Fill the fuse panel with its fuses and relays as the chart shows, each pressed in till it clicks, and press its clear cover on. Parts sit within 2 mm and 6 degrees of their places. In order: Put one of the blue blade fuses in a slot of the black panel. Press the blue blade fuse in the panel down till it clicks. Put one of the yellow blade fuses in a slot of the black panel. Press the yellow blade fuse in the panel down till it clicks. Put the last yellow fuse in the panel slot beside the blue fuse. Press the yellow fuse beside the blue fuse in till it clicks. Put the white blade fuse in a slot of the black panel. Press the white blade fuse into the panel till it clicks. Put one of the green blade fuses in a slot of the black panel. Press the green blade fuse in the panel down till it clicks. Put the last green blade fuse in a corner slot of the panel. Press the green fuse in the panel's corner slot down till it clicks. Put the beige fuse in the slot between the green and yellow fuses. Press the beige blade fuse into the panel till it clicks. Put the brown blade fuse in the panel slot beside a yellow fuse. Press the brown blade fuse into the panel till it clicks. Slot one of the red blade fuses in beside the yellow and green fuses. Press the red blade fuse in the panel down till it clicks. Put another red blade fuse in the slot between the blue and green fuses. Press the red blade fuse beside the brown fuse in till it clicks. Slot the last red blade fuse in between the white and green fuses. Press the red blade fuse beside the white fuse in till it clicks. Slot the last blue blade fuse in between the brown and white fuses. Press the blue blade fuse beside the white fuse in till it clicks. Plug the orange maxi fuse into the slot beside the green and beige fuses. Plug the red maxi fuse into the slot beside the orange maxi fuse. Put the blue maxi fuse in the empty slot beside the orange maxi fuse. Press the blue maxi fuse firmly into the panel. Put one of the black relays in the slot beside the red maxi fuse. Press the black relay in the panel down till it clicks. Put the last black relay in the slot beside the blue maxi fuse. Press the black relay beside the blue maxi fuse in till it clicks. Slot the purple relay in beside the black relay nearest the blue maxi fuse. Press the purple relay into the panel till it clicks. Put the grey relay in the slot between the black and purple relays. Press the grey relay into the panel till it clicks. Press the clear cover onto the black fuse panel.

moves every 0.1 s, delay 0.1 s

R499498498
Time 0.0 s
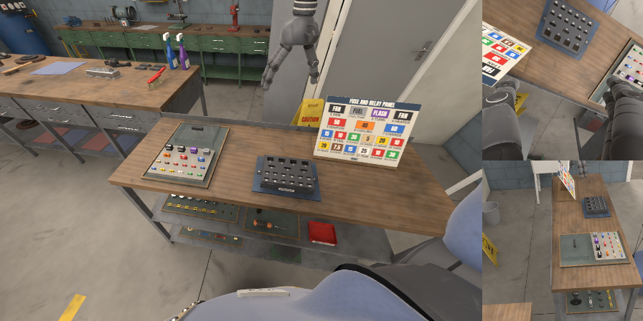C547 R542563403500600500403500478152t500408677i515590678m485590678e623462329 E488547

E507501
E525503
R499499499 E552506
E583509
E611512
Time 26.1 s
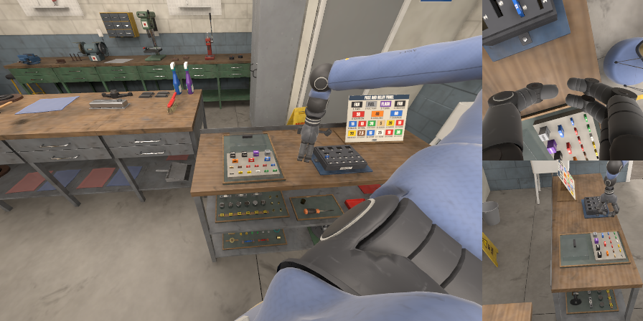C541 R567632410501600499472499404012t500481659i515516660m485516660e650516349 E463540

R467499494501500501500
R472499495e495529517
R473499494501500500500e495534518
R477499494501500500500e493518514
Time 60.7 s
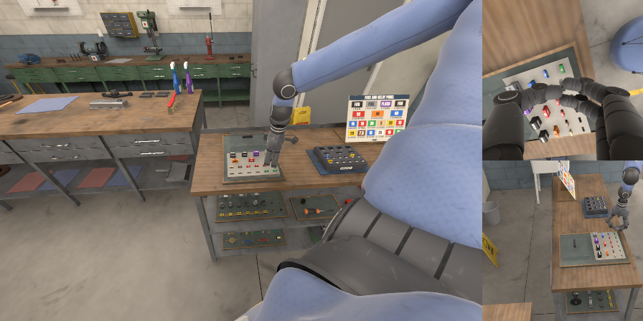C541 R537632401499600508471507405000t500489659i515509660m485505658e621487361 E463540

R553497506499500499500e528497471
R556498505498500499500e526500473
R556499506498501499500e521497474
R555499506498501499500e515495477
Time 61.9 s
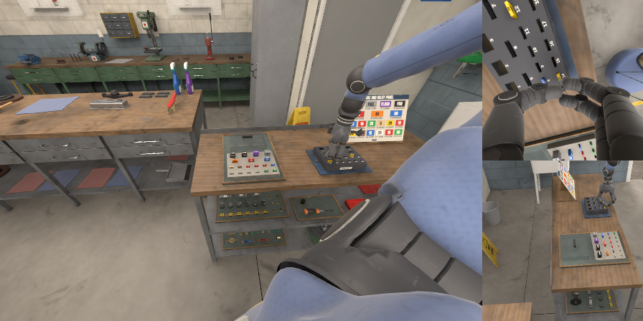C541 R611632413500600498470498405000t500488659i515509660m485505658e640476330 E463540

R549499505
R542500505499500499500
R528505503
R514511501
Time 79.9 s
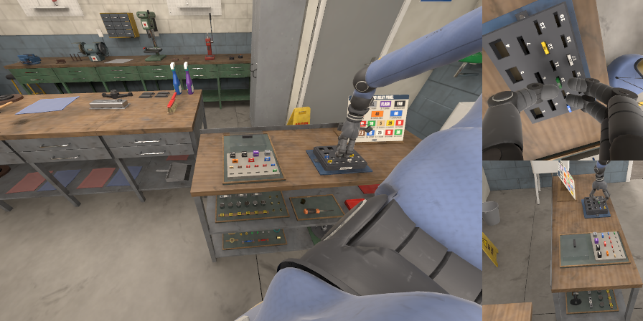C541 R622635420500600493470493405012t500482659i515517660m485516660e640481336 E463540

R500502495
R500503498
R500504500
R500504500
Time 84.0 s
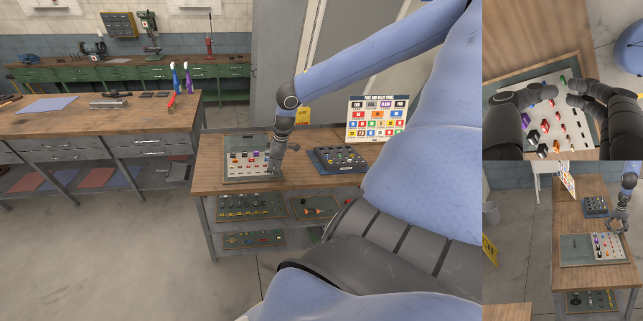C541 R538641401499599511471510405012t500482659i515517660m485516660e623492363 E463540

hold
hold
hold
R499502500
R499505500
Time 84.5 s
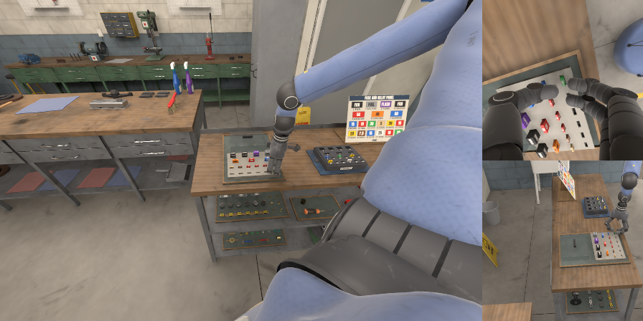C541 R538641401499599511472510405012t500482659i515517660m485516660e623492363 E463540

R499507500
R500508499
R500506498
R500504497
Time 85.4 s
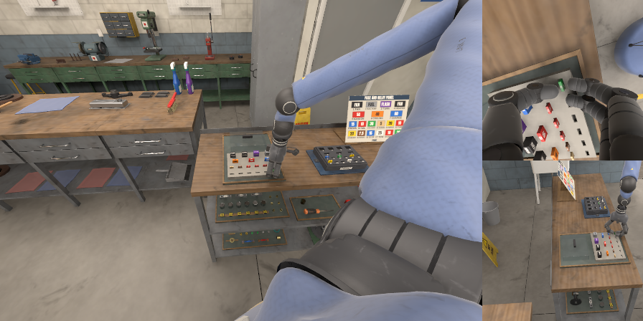C541 R538646401499599511472510405011t500482659i515516660m485516660e622495366 E463540

Rt500504500
Rt500504500i500495500m500495500
Rt500504500i500495500m500495500
Rt500504500i500495500m500495500
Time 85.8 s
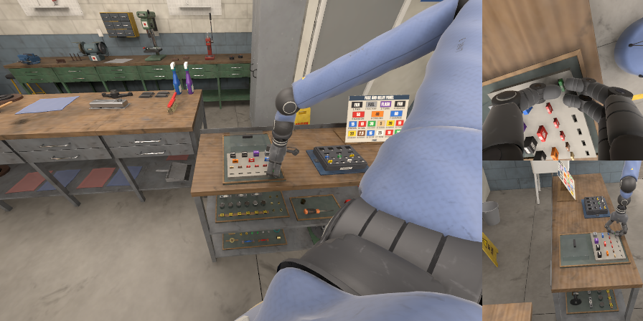C541 R538646401499599511472510405000t500487659i515510660m485510660e622495366 E463540

Rt500504500
Rt500500499i500500499m500500499
Rt500502498i500498498m500500499
Rt500502497m500499499
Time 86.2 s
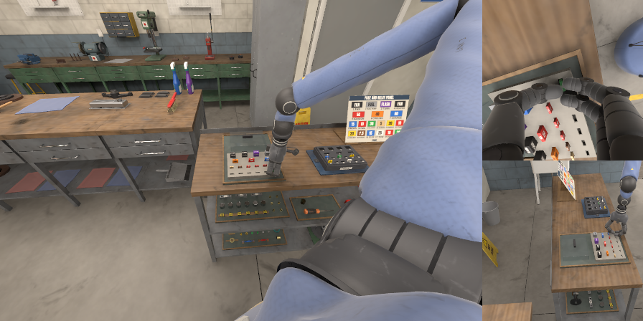C541 R538646401499599511472510405000t500488659i515509660m485507659e622495366 E463540

hold
R500497498t500503498i500497499
R500491497m500499500
R500483497
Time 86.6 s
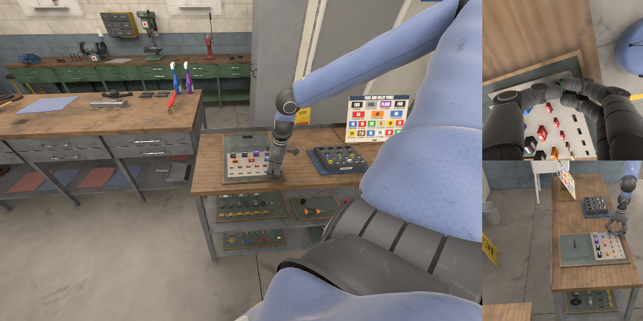C541 R538645401499599511472510405000t500488658i515509660m485506659e623495365 E463540

R500474497
R503469499t500502499
R514474500499500499500t500501500i500497499m500501501
R527483502e516491477
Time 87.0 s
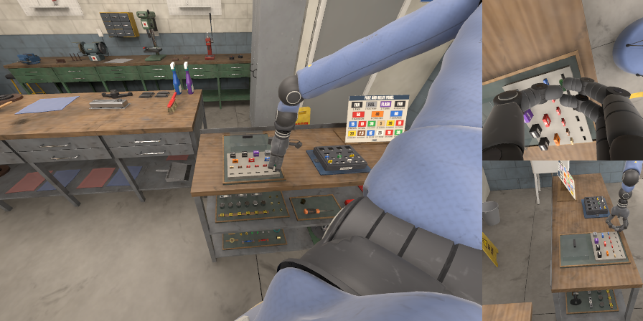C541 R541634401499599510472510405000t500489658i515509660m485506659e627489358 E463540

R539492505498500500500i500497498e517488473
R548496506e520490471
R552497506498501499500e521494472
R553498505498501499500e517494474
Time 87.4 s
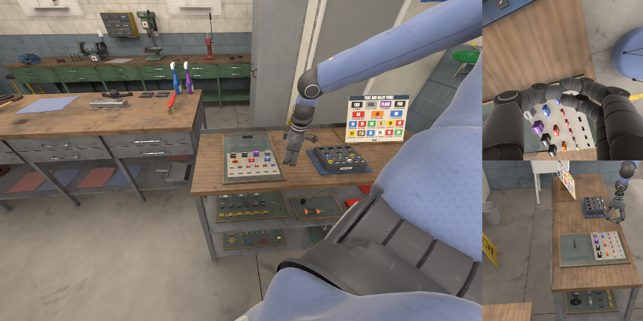C541 R560632404499600508471507404000t500488659i515509660m485507660e635484345 E463540

R553498506498500499500t500502499i500497499m500499500e513492476
R553498506498500499500e510492479
R554498506e508493481
R553498506499501499500e506494484
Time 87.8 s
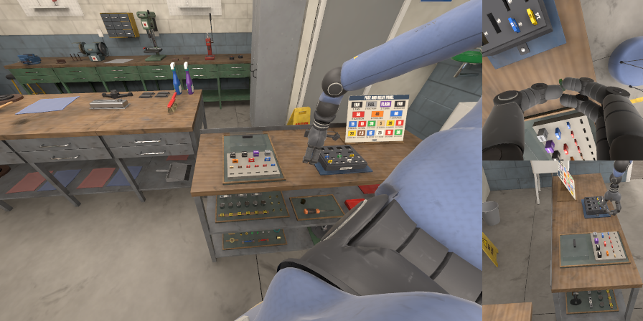C541 R581632407499600505471504404000t500488659i515509660m485506660e639481337 E463540

R553498506498501499500
R553498506498500499500
R553498506498500499500
R553498506
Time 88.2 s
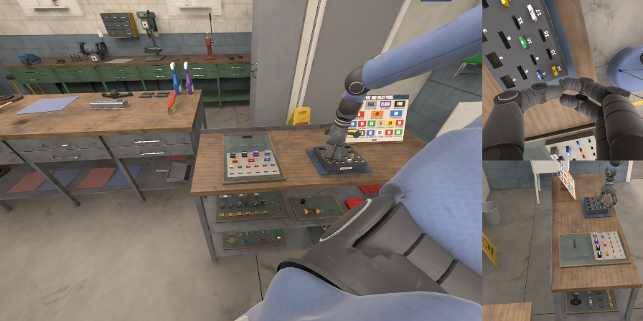C541 R607632411499600501471501404000t500488659i515509660m485506660e642477329 E463540

R553498506499501499500
R553498506498501499500
R553498506498500499500
R551498506498500499500
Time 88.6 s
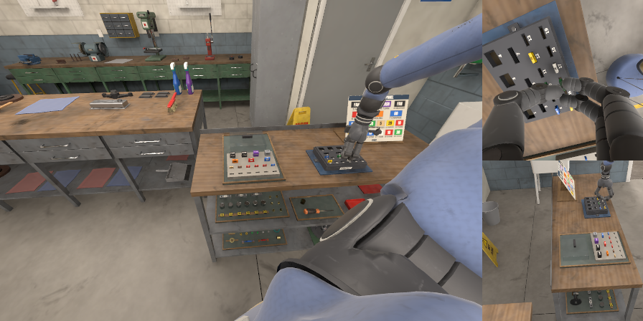C541 R630632415499600498470498405000t500488659i515509660m485506660e643477327 E463540

R545499505
R536502503499500499500
R523507501
R511511500m500501500
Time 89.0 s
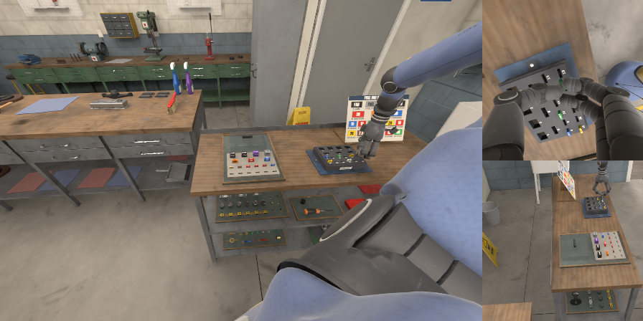C541 R645633417500600496470496405000t500488659i515509660m485506660e643478328 E463540

R503508499
hold
hold
hold
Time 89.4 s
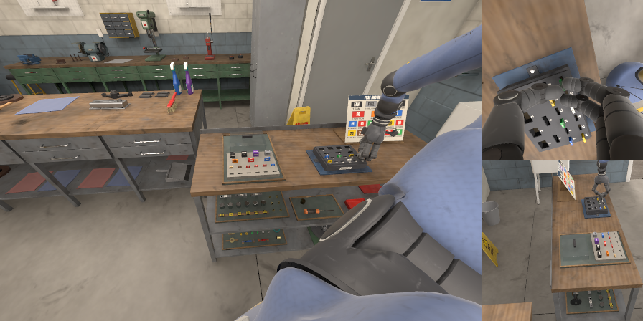C541 R647636417500600496470496405000t500488659i515509660m485506660e644480330 E463540

Ri500497498m500499500
Rt500503498i500496497m500498499
hold
Rt500504498
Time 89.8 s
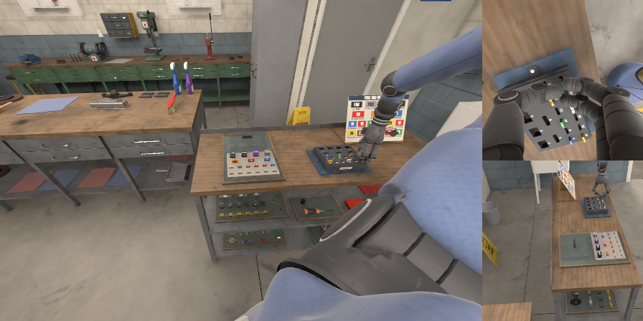C541 R647636417500600496470496405000t500488659i515509660m485505659e644480330 E463540

hold
hold
R500498498504502501500
R501499498507503502500
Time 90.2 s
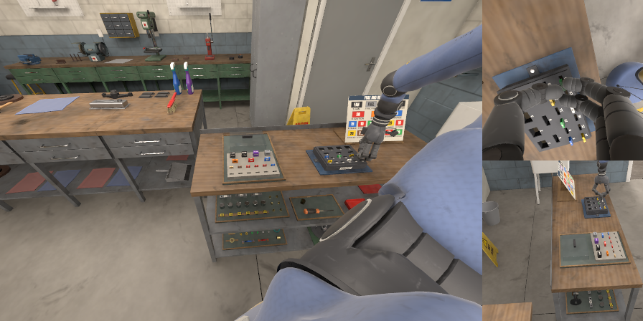C541 R647636417500600498469498405000t500489659i515509660m485505659e645480328 E463540

R501500498
R500501499
R499502499
R499502499
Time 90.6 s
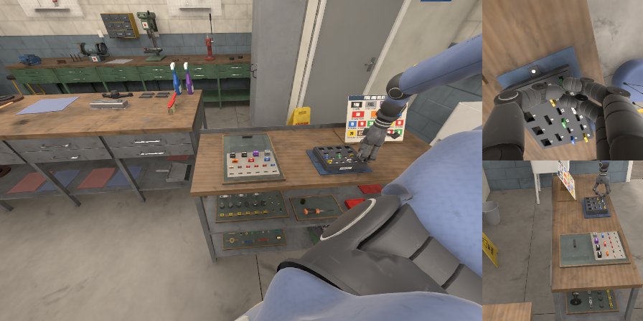C541 R647638417498600502468502405000t500489659i515509660m485505659e647481325 E463540

R500501499
R500500498
hold
hold
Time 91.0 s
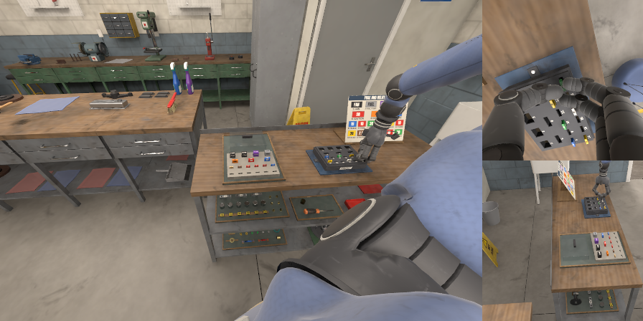C541 R647638417498600502468502405000t500489659i515509660m485505659e647481326 E463540

hold
R500499499i500494497
Rt500504498m500499499
Ri500493497
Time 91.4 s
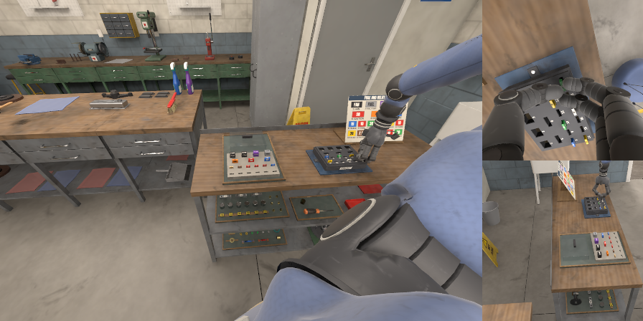C541 R647638417498600502468502405000t500489659i515509660m485505659e647482326 E463540

Ri500495497
Rt500501499i500498499
Rt500499500i500501500m500501501
R499499499t500497500i500502500m500503501
Rt500496500i500504500m500504500
Rt500495500i500505500m500505500
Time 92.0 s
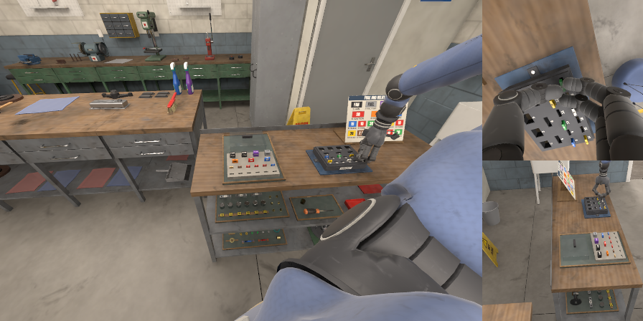C541 R647638417498600502468501405000t500487659i515510660m485506659e647482326 E463540

R500498499t500496500i500506500m500509501
Rt500497500i500504500m500508501
hold
hold
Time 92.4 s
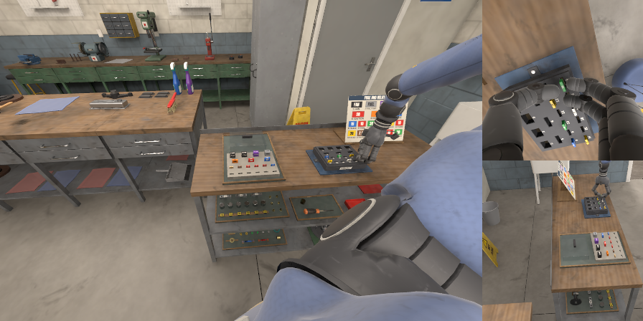C541 R647638417498600502468501405010t500483659i515516660m485514660e647482326 E463540

hold
hold
R500493498m500501500
R500488498
R499489497498499499500
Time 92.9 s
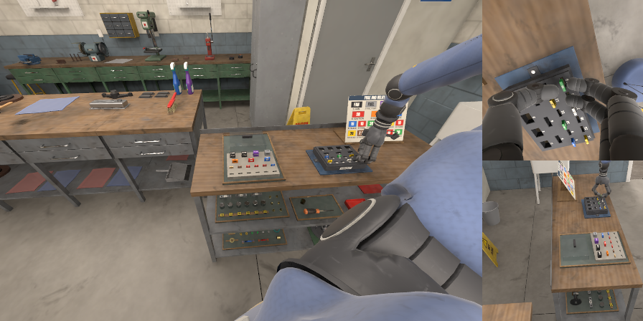C541 R647637417498600502468502405011t500482659i515516660m485516660e646480325 E463540

R499493495495498499500
R500496490493497499500
R501497485493497499500
R500499488495499499500
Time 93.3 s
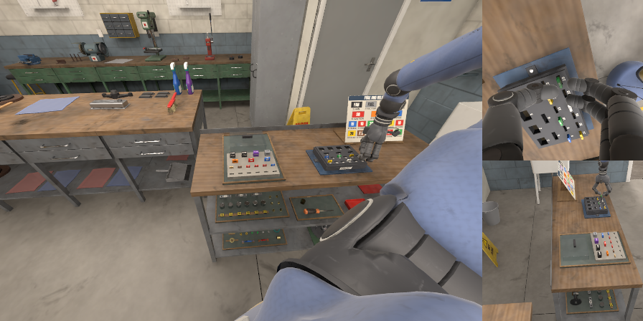C541 R647635414500600494471495405012t500482659i515516660m485517660e643478328 E463540

R500502495498500499500
R500504499
R500504500
R500503500
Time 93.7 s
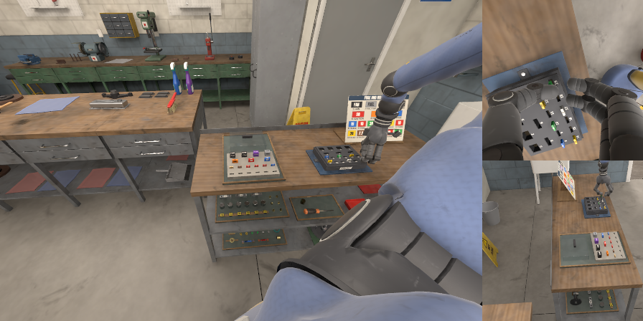C541 R647636412501600492471492405011t500482658i515516660m485517660e642479330 E463540

R501504499
R501505499
R500506499t500497502
R500507499t500496503
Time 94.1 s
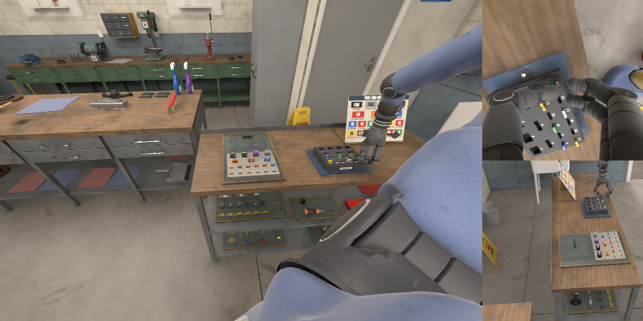C541 R648638413501600492471493405009t500485656i515516660m485517660e643480331 E463540

R500508498t500495505
R499510498
R499511498t500493507
R499513497t500492508
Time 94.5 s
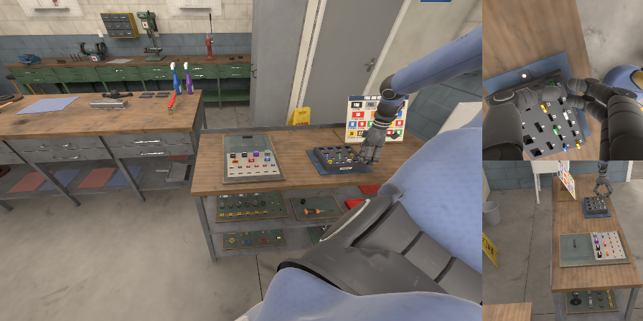C540 R648639414501600493471493404008t500486654i515516660m485517660e644481332 E463540

R499515497t500491509
R499512497t500491510
Rt500489511
Rt500488512
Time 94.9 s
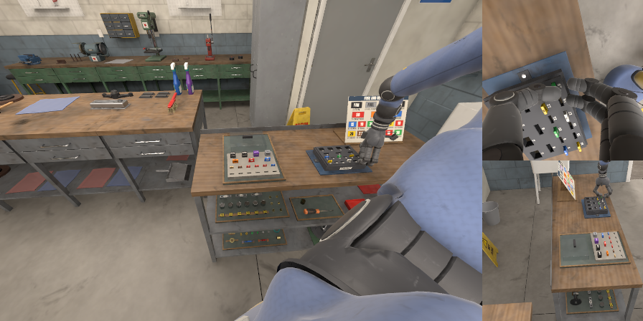C540 R648640414502600493471494404008t500486654i515516660m485517660e644482333 E463540

Rt500487512
R499510497t500486513
R499503497t500485513
R497494497t500484514
R488486498499500501500t500484512
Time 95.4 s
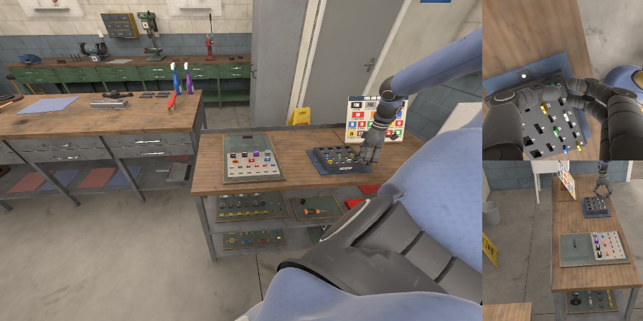C540 R648639414502600493471494404010t500484658i515516660m485517660e643480332 E463540

R476481498500500501500
R463484497501500500500t500494503
R453491496502500500500t500508494
R448497496503500501500t500511491
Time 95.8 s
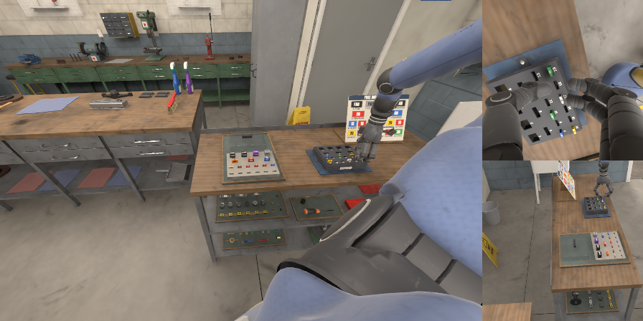C541 R638633413501600494471494404024t500470668i515516660m485517660e641477328 E463540

R447499497503500501500t500510492
R447499497502500501500
R447499497502500501500t500502498e498506511
R447499497503500501500
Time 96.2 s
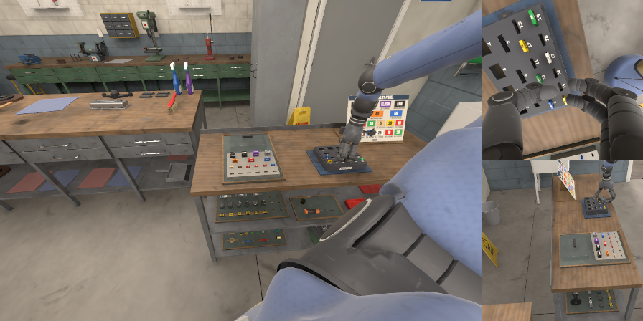C541 R613633412501600498471498404013t500481659i515516660m485517660e641477330 E463540

R446499497503500501500
R446499497503500501500
R447499497503499501500
R447499497503499501500
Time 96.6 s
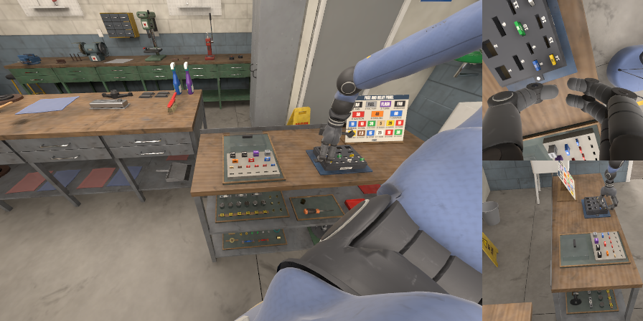C541 R590633410500600502471502404012t500482658i515516660m485517660e640481336 E463540

R447499497503500501500
R446499497503500501500e491514525
R446499497503500501500e487513527
R446499497503500501500e485513529
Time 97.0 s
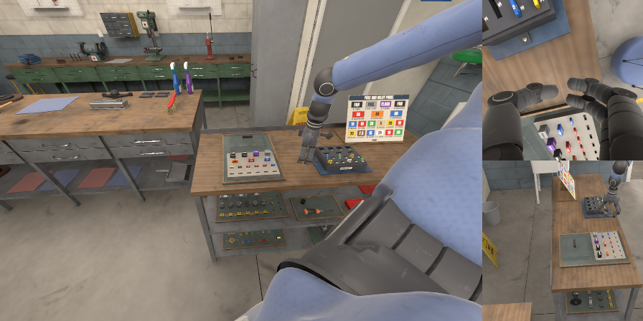C541 R570633410500600507472506404012t500482658i515516660m485517660e637484343 E463540

R447499497503500501500e483512529
R449499497503500501500e484516529
R452499497502500501500e483516528
R454498497502500501500e476506526
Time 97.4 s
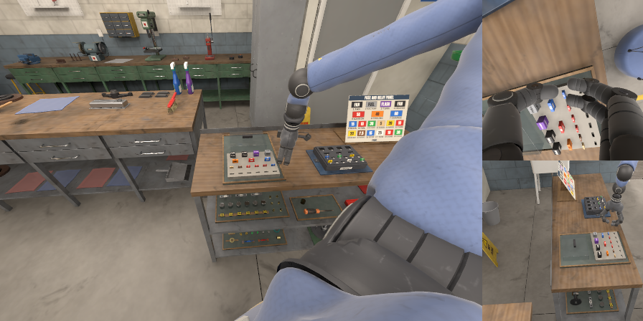C541 R544633408500599511471511405012t500482658i515516660m485517660e626489359 E463540

R454498497503499501500e468496524
R452498497503499501500
R449498497503500501500
R448499497503500501500
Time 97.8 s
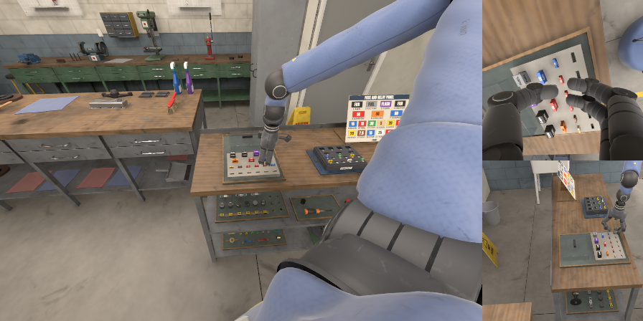C541 R524632408500599515472514405012t500482658i515516660m485517660e606484370 E463540

R447499497503500502500
R447498498503500502500e457499521
R448498498503500501500e456500519
R453502498502499501500
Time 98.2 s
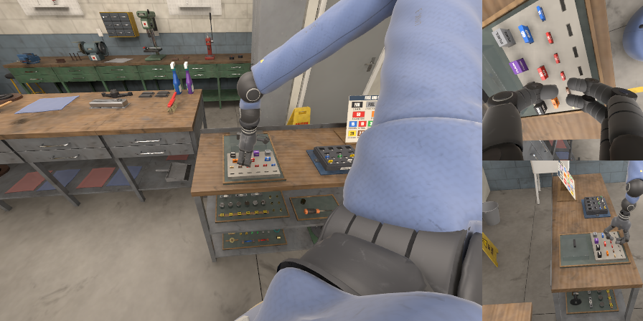C541 R501633407499598519471518406012t500482658i515516660m485517660e583481379 E463540

R461510497502499501500e467513519
R472515498e483524521
R487517499e493523516
R497513499501500501500
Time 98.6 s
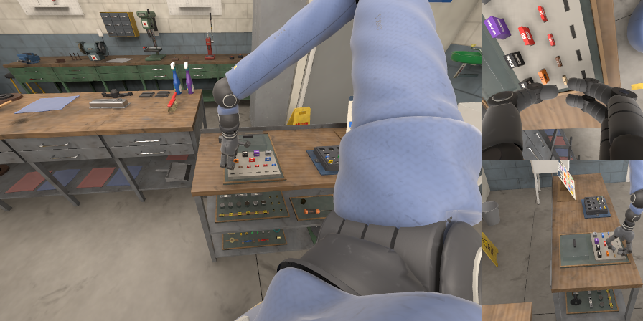C541 R486638406499598521472520406012t500482658i515516660m485517660e572486386 E463540

hold
R500499498
hold
hold
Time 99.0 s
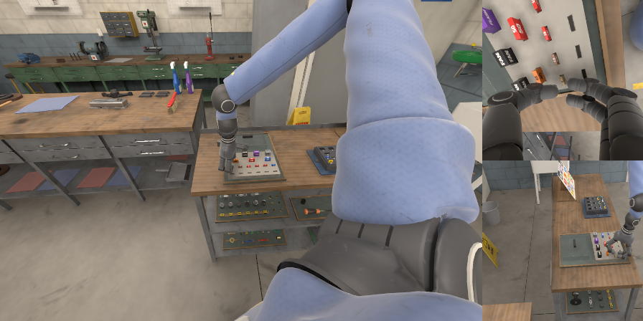C541 R486640406498598522472521406012t500482658i515516660m485517660e571487386 E463540

hold
hold
R500502500
R501505501
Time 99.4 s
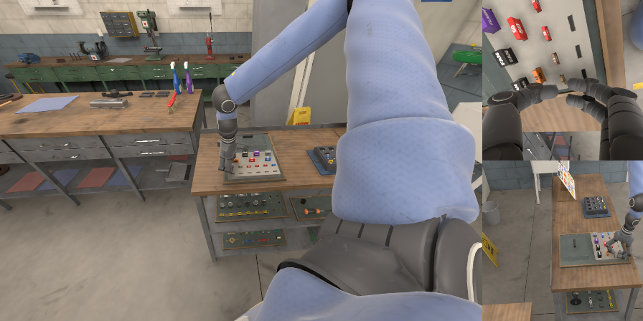C541 R486641406498598522472521406012t500482658i515516660m485517660e571488386 E463540

R501507501
R500507500
R499506498
R499504496
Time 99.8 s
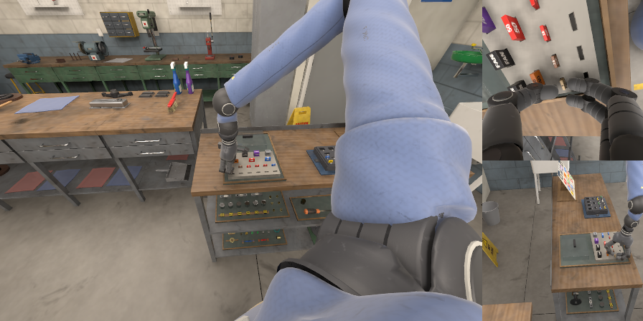C541 R486645407498598522472521406012t500482658i515516660m485517660e570490388 E463540

hold
R500500498
Rt500504500i500497501m500496500
Ri500496501m500495500
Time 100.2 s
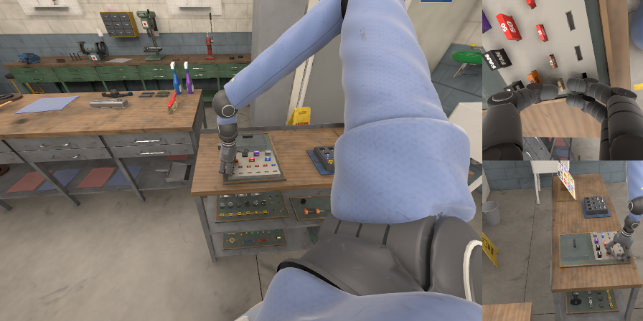C541 R486645406498598522472521406011t500482658i515515659m485516660e570490388 E463540

Rt500504500
Rt500504500i500496500m500495500
Rt500504500i500496500m500495500
Rt500504500i500496500m500495500
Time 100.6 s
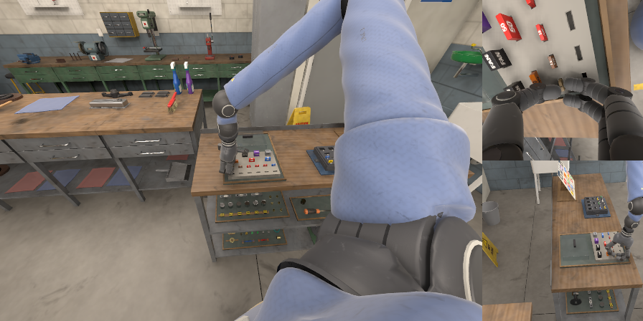C541 R486645406498598522472520406000t500488658i515510659m485510660e570490388 E463540

Rt500504500i500497501
Rt500500499i500501500m500500499
Rt500502498i500499499m500500499
Rt500502497i500498498m500499499
